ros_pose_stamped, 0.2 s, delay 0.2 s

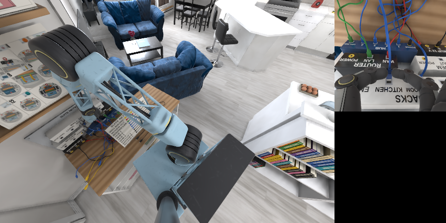R 741 318 1078, 41 14 -90, -25 97 3, 7, tips 0 -18 159, 30 126 155, 0 13 161, -30 103 173. Base. Camera -7 157 1899, 41 -35 -84, -65 -76 0
pose: {position: {x: 0.7410, y: 0.3181, z: 1.0782}, orientation: {x: -0.120, y: 0.968, z: 0.044, w: 0.216}}
gripper: {position: 0.0069}
thumb: {thumb_x: 0.0000, thumb_y: -0.0175, thumb_z: 0.1588}
index: {index_x: 0.0303, index_y: 0.1256, index_z: 0.1554}
middle: {middle_x: 0.0000, middle_y: 0.0127, middle_z: 0.1611}
ring: {ring_x: -0.0303, ring_y: 0.1029, ring_z: 0.1735}
base: {forward: 0.0000, left: 0.0000, turn_left: 0.000}

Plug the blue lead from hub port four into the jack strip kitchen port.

pose: {position: {x: 0.7489, y: 0.3197, z: 1.0788}, orientation: {x: -0.119, y: 0.969, z: 0.048, w: 0.211}}
gripper: {position: 0.0000}
thumb: {thumb_x: 0.0000, thumb_y: -0.0084, thumb_z: 0.1537}
index: {index_x: 0.0303, index_y: 0.1259, index_z: 0.1552}
middle: {middle_x: 0.0000, middle_y: -0.0012, middle_z: 0.1529}
ring: {ring_x: -0.0303, ring_y: 0.1074, ring_z: 0.1704}
